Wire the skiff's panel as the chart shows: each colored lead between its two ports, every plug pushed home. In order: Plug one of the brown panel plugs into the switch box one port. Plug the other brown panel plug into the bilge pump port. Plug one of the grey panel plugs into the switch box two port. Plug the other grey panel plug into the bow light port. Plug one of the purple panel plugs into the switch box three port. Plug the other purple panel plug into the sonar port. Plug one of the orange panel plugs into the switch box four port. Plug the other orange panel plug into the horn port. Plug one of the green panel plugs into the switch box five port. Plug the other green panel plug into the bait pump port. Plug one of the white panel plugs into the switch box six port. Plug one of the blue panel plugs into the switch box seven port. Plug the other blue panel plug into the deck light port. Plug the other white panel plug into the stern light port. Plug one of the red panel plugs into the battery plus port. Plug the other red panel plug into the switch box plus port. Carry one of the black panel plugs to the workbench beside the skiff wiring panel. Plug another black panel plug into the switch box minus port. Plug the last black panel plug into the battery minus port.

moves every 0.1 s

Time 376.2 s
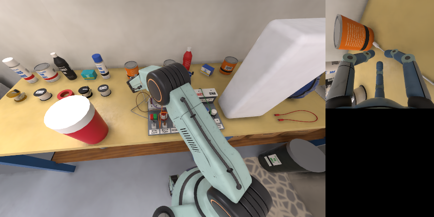C555 R450644416484561578512579440027t500478646i518511647m481511647e503554311 E495555

R498503507500498500500
R496504514500497500500
R494505519500496500500
R492507521500495500500
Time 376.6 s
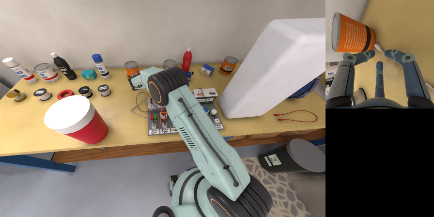C555 R448646422480561576516579441027t500478646i519511647m481511647e503560314 E495555

R492507521500495501500
R493509519500495501500
R495511516
R496513511500498500500
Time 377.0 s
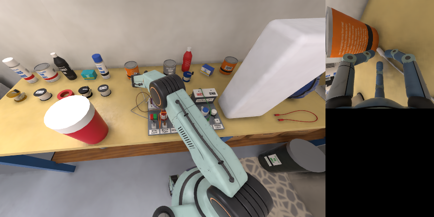C555 R445651429476562575518579441027t500478646i519511647m481511647e503569318 E495555

R498514506
R499511502
R500508501
R500508500
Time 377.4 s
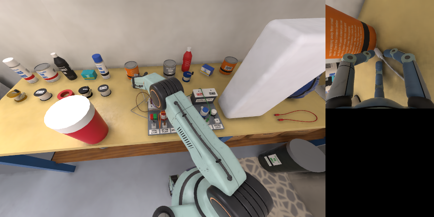C555 R445654431475561575519579442025t500478646i518508646m481508646e502574320 E495555

R500508501i501503501m499503501
Ri501505501m499505501
Rm499506501
Ri501507502m499507502
Ri501508502m498508502
Rt500504500i491499501m508499501
Ri485496495m514495495
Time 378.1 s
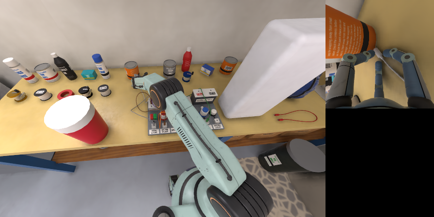C555 R445654431475561575519579442023t500479646i518506646m482507646e502574320 E495555

Ri486496495m514496495
Ri494499497m507499497
Ri499504501m502504501
Ri497503501m503503501
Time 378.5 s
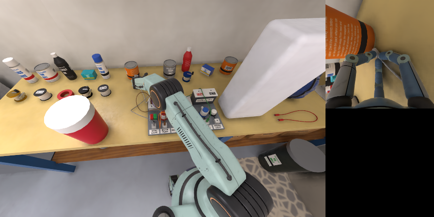C555 R445655430475561575519579441008t500482646i509502643m491502643e502575320 E495555

hold
hold
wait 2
Rt500502500i484494489m516494489
Ri484493489m516493489
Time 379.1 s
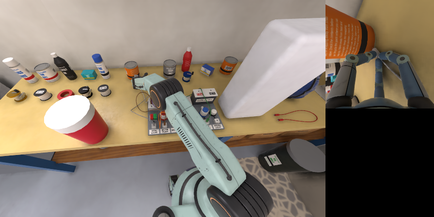C555 R445655430475561575519579442006t500483646i508501643m491501643e502575320 E495555

hold
Rt500502500i485497491m515497491
Rt500504500i486497492m515497492
Rt500506499
Rt500507499
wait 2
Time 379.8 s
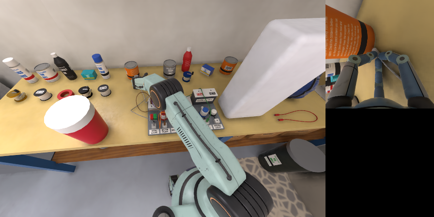C555 R445655431475561575519579442005t500485648i508501643m492501643e502575320 E495555

Rt500500498
Rt500499497
Rt500499496
hold
R500499500t500502498
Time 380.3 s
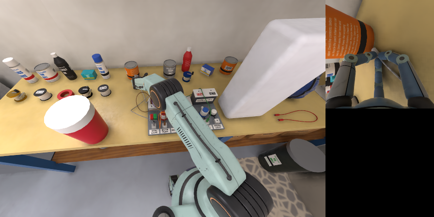C555 R445656430475561575519579441006t500484644i508500642m492500643e502575320 E495555

R500497499t500503501
R501494496
R503492492
R505487487
